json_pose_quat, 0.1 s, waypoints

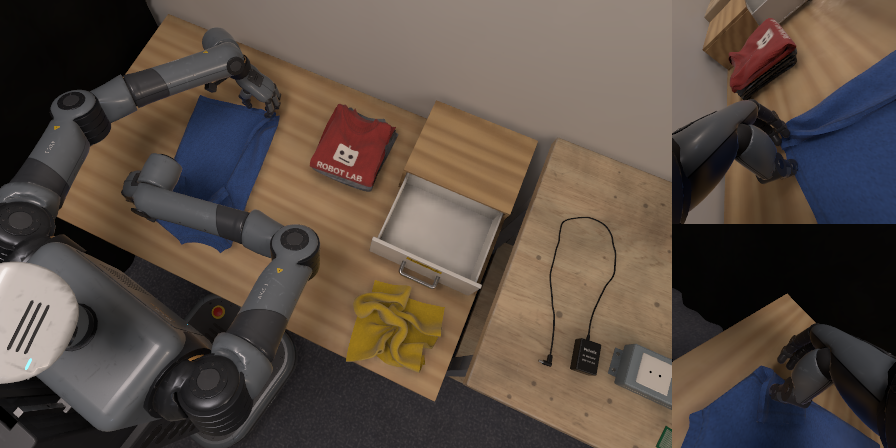R 285 272 78, 1 -5 -100, -34 94 -5, 34, tips 17 21 123, 26 72 125, 6 72 125, -15 72 121. L 666 235 52, -8 18 -98, -34 92 20, 35, tips 17 -23 123, 26 -76 126, 6 -72 125, -15 -71 121. Base. Camera 222 -353 1196, 25 18 -95, 58 -81 0
{"right": {"position": [0.285, 0.272, 0.078], "rotation": [0.003, -0.174, 0.984, -0.025], "gripper": 0.034, "thumb": [0.017, 0.021, 0.123], "index": [0.026, 0.072, 0.125], "middle": [0.006, 0.072, 0.125], "ring": [-0.015, 0.072, 0.121]}, "left": {"position": [0.666, 0.235, 0.052], "rotation": [0.022, 0.175, -0.979, -0.098], "gripper": 0.035, "thumb": [0.017, -0.023, 0.123], "index": [0.026, -0.076, 0.126], "middle": [0.006, -0.072, 0.125], "ring": [-0.015, -0.071, 0.121]}, "base": [0.000, 0.000, 0.000]}

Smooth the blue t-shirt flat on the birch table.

{"right": {"position": [0.286, 0.271, 0.077], "rotation": [0.003, -0.174, 0.984, -0.026], "thumb": [0.017, 0.022, 0.123], "index": [0.026, 0.073, 0.125], "middle": [0.006, 0.073, 0.124], "ring": [-0.014, 0.072, 0.121]}, "left": {"position": [0.649, 0.276, 0.056], "rotation": [0.017, 0.175, -0.982, -0.067], "gripper": 0.033, "thumb": [0.017, -0.023, 0.124], "index": [0.026, -0.072, 0.125], "middle": [0.006, -0.071, 0.125], "ring": [-0.014, -0.071, 0.121]}}
